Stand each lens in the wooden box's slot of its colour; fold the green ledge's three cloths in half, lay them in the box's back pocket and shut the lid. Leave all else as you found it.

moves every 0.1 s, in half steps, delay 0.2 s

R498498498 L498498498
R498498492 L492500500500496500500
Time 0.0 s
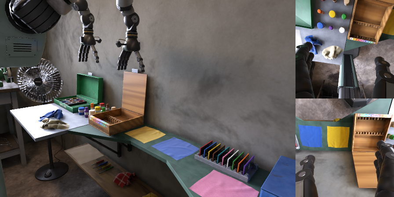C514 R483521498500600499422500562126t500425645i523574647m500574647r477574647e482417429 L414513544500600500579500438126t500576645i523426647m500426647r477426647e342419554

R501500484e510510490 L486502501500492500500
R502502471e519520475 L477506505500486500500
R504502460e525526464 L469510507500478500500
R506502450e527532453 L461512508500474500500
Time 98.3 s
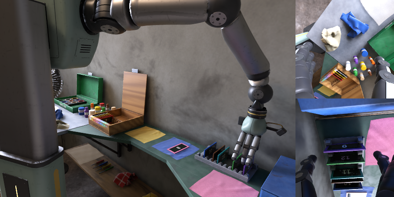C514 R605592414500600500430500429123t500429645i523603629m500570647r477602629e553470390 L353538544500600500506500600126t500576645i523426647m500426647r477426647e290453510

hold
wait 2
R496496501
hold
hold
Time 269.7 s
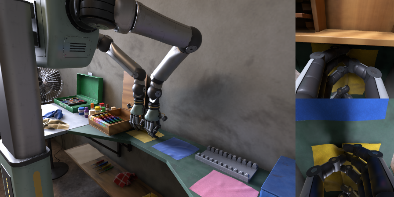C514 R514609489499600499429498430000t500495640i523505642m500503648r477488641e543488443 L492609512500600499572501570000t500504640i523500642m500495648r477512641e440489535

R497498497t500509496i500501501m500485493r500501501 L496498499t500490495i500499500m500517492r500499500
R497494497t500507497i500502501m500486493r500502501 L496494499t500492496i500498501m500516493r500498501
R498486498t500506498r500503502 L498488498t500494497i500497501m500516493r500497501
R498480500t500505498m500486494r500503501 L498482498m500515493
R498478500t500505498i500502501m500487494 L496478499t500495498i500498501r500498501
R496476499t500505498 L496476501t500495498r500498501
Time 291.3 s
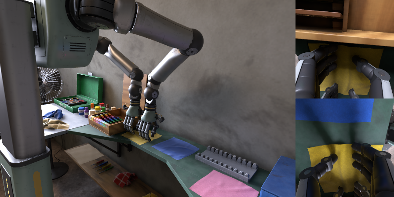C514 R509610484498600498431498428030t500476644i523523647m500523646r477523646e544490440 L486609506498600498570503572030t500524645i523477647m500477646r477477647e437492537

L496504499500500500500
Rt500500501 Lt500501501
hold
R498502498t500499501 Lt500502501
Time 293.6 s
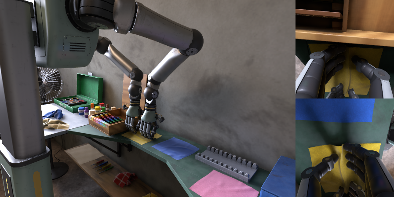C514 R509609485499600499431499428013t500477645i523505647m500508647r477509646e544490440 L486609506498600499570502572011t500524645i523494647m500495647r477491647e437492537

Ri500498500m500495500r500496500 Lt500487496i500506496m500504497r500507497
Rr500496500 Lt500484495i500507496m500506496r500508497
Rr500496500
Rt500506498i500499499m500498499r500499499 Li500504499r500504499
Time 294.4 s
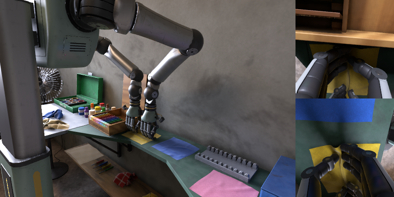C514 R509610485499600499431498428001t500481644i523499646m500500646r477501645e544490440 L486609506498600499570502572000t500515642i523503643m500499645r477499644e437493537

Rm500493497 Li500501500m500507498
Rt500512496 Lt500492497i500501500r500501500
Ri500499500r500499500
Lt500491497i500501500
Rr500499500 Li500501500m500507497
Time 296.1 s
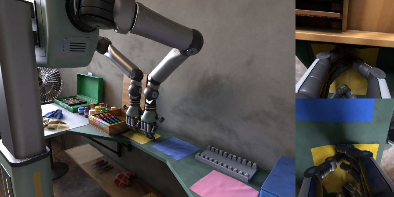C514 R509610485499600499431498428000t500485644i523493643m500501647r477495643e544490440 L487609506498600499570502572000t500514643i523507644m500499646r477504644e437493537

R497488497500500498500 L495490497502498498500
R498490500502502498500 L498490500502498498500t500490496
R496494501 Lr500501499
R498498498500500500500r500499500
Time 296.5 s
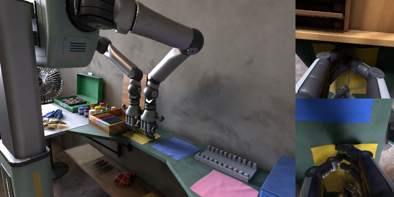C514 R509608484499600499431498428000t500488643i523493643m500502648r477494643e544489440 L486608505499600499569501572000t500510642i523507643m500500647r477504644e436492537

hold
Rm500491496
Rt500501500i500508502m500498498r500507502 Lt500499499i500493501m500502497r500493502
Rt500490502i500518503m500509500r500519503 Lt500510502i500482503m500491500r500484503
Rt500483503i500529503m500520499r500524503 Lt500517503i500469503m500479500r500471504
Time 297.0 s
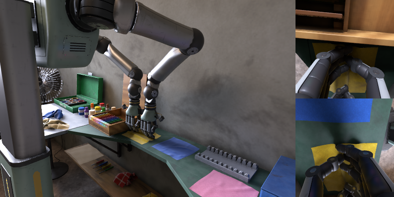C514 R509608484499600499431499428000t500490642i523493643m500502648r477494643e544489440 L486608506499600499569501572000t500509642i523507643m500498647r477505643e436492538

Rt500483503m500518500r500526502 Lt500517503i500474502m500481500r500476502
Ri500519501m500515500r500517501 Li500482501m500485500r500483501
Rm500510500r500511500 Lm500491499r500492500
Ri500505500r500505500 Li500496500
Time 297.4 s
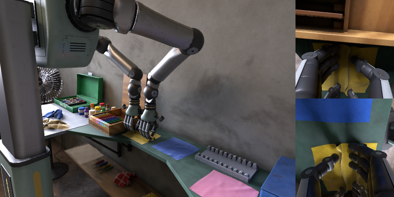C514 R509608484499600499431499428024t500477645i523519647m500519647r477518646e544489440 L486608506499600499569501572025t500523644i523480646m500480647r477480647e436492538

hold
Lm500499500
hold
hold
L498498498
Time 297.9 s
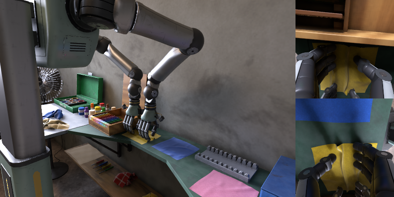C514 R509608484499600499431499428036t500473645i523526647m500526647r477526647e544489440 L486608506499600499569501572036t500527645i523474646m500474646r477474647e436492538

R496498499
L496498499
R498498498 L496498499
hold
R498498498 L498498498
hold
R498498498 L498498498
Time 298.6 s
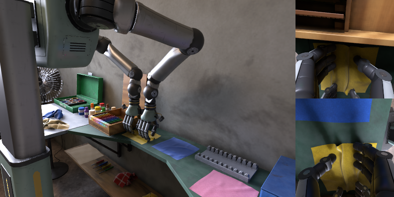C514 R509608484499600499431499428036t500473645i523526647m500526647r477526647e544489440 L486608505499600499569501572036t500527645i523474646m500474646r477474647e436492538

hold
R498498498
L496498499
R498498498
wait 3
R498502500 L498502498
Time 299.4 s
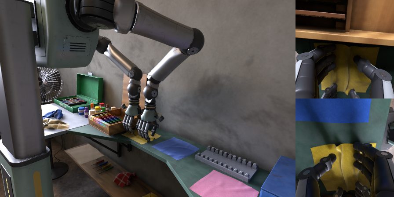C514 R509608484499600499431499428036t500473645i523526647m500526647r477526647e545489440 L486608505499600499569501572036t500527645i523474646m500474646r477474647e436492538

R496506501502498500500 L498508498
R496504499 L498510498502500500500
R498502498 L498510498
R498502498 L498508498
hold
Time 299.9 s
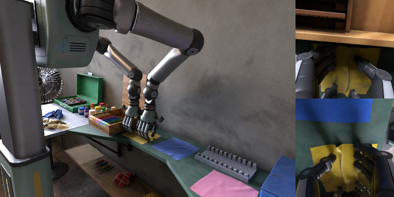C514 R508609484499600500431499427036t500473645i523526647m500526647r477526647e544490439 L486609505499600500569501572035t500527645i523474646m500474646r477474647e436493537

R498500500 L498506498
R498502500 L498504498
hold
Lt500500501
Lm500500501r500500501
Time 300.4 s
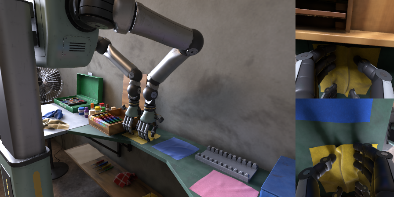C514 R508610484499600500431499427036t500473645i523526647m500526647r477526647e544490440 L486609505500600500569500572035t500527645i523474646m500474646r477474646e437493537

Rm500499500
Lt500501501i500501501
Rm500499499
Rt500502500i500498500m500497500r500499500 Lt500498500i500501500m500502500r500502500
R500502500t500506500i500495500m500494500r500495500 L500504500t500494500i500504500m500506500r500505500
R500502502t500509500i500491500m500492500r500492500 L500504502t500491500i500508500m500509500r500509500
R503502503t500512500i500488500m500490500r500489500 L500504502t500489500i500511500m500512500r500511500
R503502503t500506500i500499500m500495500r500495500 L501504504t500494498i500503499m500505498r500503499
R503502503t500506499i500501499m500495500r500495500 L503504505500500500500t500484494i500507497m500513496r500507497
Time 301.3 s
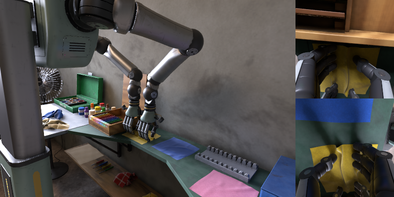C514 R509609484499600500431499427028t500475645i523525647m500521647r477522647e544490440 L486609505500600500569500572032t500525645i523477647m500475647r477478647e437493537

R505502505t500505498i500494498m500497499r500498499 L506504507t500477489i500512495m500519494r500512495
R505502505t500513495i500488498m500493498r500493498 L503502503t500477490i500513496r500512496
Rt500519491i500483496m500490496r500490496 L500500502t500485493
R501500504i500484496 L498500500t500492497i500504500m500508498r500504500
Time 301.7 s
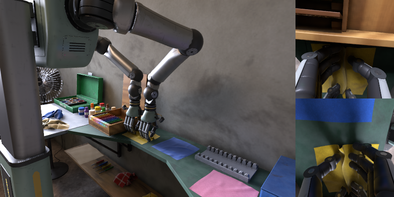C514 R509610485499600499431499427013t500484645i523525647m500515647r477515646e544490440 L487609506499600500569501572007t500510641i523486645m500486645r477487644e437493537

Rt500510496r500494498 L498502498t500496499i500500501m500507499r500501501
R498500500t500504499i500497500m500495499r500499500 L498504498t500499501i500498502m500506500r500498502
Rt500501500i500501501m500496499r500501501 L498506498t500501502i500497502m500505500r500497502
Rt500499501i500503502m500496500r500503502 Lt500503502i500497502m500503500r500497502
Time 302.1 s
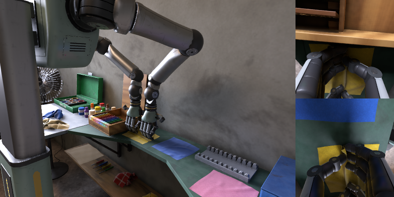C514 R510610485499600500431499427000t500495640i523509643m500511645r477506643e544490440 L487610506499600500569501572000t500504639i523495643m500488645r477495643e437493537

Rt500497502m500497500r500503502 Lt500504502i500497501r500497501
Rt500496502i500503502m500498500r500503502 Lt500504502i500497501r500498501
Rt500496502m500499500 L498506500t500504502m500501501r500497501
Ri500502501r500502501 Lm500500501
Rt500497502 Lt500504502i500497502
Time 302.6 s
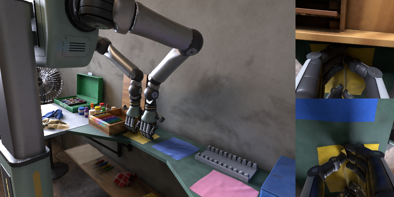C514 R510610485499600500431499427000t500492642i523511645m500510646r477509645e544490440 L487610506499600499569501572001t500508642i523492645m500489645r477493645e437493536

Ri500502501
Rt500501500i500501500m500498500r500499500 Lt500501501i500499501m500501501r500499501
Rt500505498i500499500m500496499r500497499 L498504500t500497499i500501500m500503500r500501500
Rt500506498i500498500
R500500500 Lm500503500
Lt500497499m500504500r500501500
Ri500498499m500496499r500499500
Rt500504498
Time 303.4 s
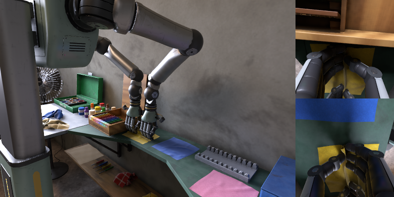C514 R510610485499600500431499427000t500492643i523510646m500510646r477507645e544490440 L487609506499600499569501572000t500507643i523492645m500490645r477493645e437493537

Rr500499500 Li500501500
R498498498i500499500r500499500 Lr500501500
R498496498 L500502502
R500494500 L500498502
R500490500 L498496500t500497499
R498488500 L498492500t500497499m500505499
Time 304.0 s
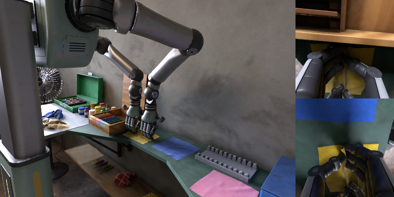C514 R510609485499600500431499427000t500493643i523509645m500510646r477506645e544490440 L487609506499600499569501572000t500507643i523493645m500489646r477494645e437493537

R496486499 L498486498i500501500
R496482499 L498482498t500496499r500501500
R498480498 L496480501
R498482500 L496480501
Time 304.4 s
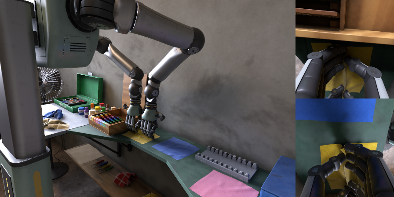C514 R510607485499600500431499427000t500493643i523509645m500510646r477506645e545489439 L487607506499600500569501572000t500507643i523493645m500490647r477494645e437492537

R498482500 L498482498i500501500m500505498r500501500
R498482498 L498484498t500496498m500506498
R498484498 L498484498
R498488500 L498488500t500495498r500501500
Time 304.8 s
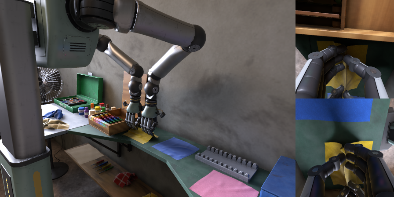C514 R510603485499600500431499427000t500493643i523509645m500510646r477506645e546486439 L487603506499600500569501572000t500507643i523494645m500490647r477495645e436489538

hold
hold
R498492498 L498492498i500501500
R498484498 L498484498
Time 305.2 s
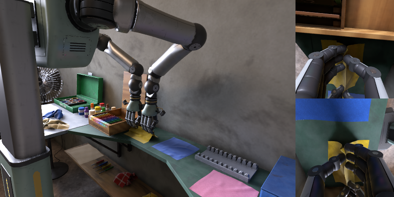C514 R510601485499600500431499427000t500493643i523509645m500510646r477506645e546485438 L487602506499600500569501572000t500506643i523494645m500490647r477496645e436488539

R498474498 L498474498
R498466498 L496466499
R498458498 L498458500m500507498
R496452501 L498452500
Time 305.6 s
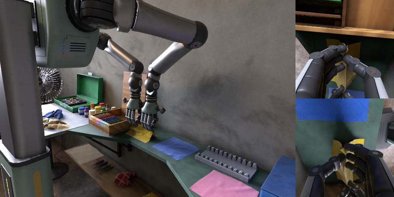C514 R510597485499600500431499427000t500493643i523509645m500510646r477506645e547483438 L487598506499600500569501572000t500506643i523495645m500490647r477496645e436486540

R498452500 L498452500
R498452500 L498452500
R498450498e504464499 L498450500
R496452499 L496452499r500501500e501466504
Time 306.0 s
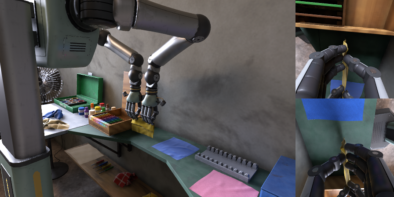C514 R510587485499600500431499427000t500493643i523509645m500510646r477506645e548478436 L487588506500600500569501572000t500507643i523495645m500490647r477496645e435480542

R494452501 L494452501e495468507
R491454508 L489454506e492468510
R481466516 L479466517e483478518
R471476527 L473476526502500500500
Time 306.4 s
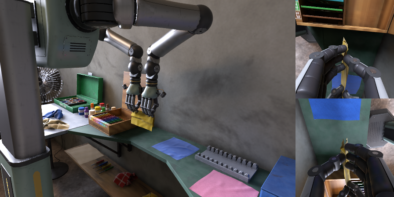C514 R509577486499600500431499427000t500493643i523509645m500510646r477506645e549470435 L487577507499600500569501572000t500507643i523495645m500490647r477496645e434473544

R464488530502500498500 L465490530
R464494534 L464494534502500498500
R464498532 L462498533
R462498533502500498500 L464500532
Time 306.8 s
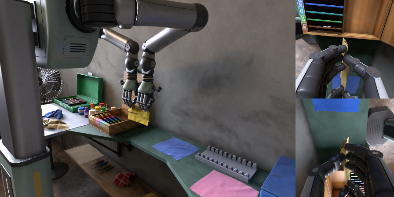C514 R504573491500600501431501427000t500493643i523509645m500510646r477506645e547468441 L481573512500600501569500572000t500507643i523495645m500490647r477497645e428469548

R464498530 L464500532502500498500
R464498530502500500500 L464498532
R464498530502500500500 L466498532502500500500
R464500530 L466498532502500500500
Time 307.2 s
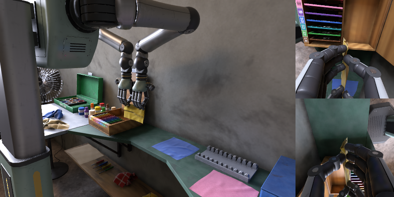C514 R496573499501600501431502427000t500493643i523509645m500510646r477506645e541469450 L473573520502600502569498572000t500507643i523495645m500490647r477497645e419468554

R464500532503500497500 L464498532
R464498532 L464498532502500498500
R465498530 L465500530
R464498530502500500500 L465500530502500500500e460492515
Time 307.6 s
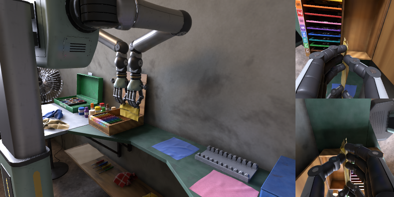C514 R489573506503600503431504427000t500493643i523509645m500510646r477506645e535470458 L466573527502600503569497572000t500507643i523495645m500490647r477497645e410467559

R464498532 L466498532504500499500e460492513
R465498530502500498500 L466498532e461496510
R465500530502500498500 L465500530502500500500e455498512
R466496532504500499500 L465496530502500498500e455494510
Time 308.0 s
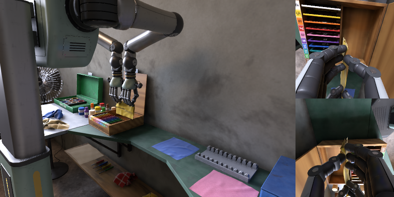C514 R481573514503600504431505428000t500493643i523509645m500510646r477506645e528471466 L459573535504600504569494572000t500507643i523495645m500490647r477497645e401466562

R465500530 L464498530e457496507
R467500529502500498500 L468500531502500498500e457496507
R469508525502500498500 L469510527
R474518522 L474518522502500500500
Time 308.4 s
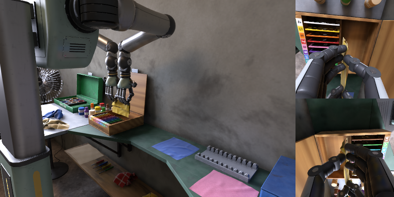C514 R474573521504600505431507428000t500493643i523509645m500510646r477506645e521472472 L451573542505600505569493572000t500507643i523495645m500490647r477497645e391465564

R486528511502500500500 L486526511
R497526503 L497526503
R501522496 L501522496
R501514496 L501514496
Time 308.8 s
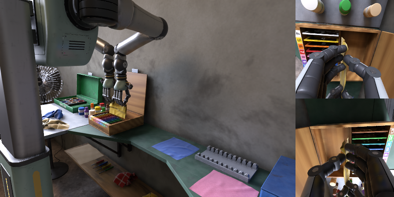C514 R469577526506600506431508428000t500493643i523509645m500510646r477506645e514474477 L446578547505600506569492572000t500507643i523495645m500490647r477497645e384467565

hold
R499500496
L500498498
hold
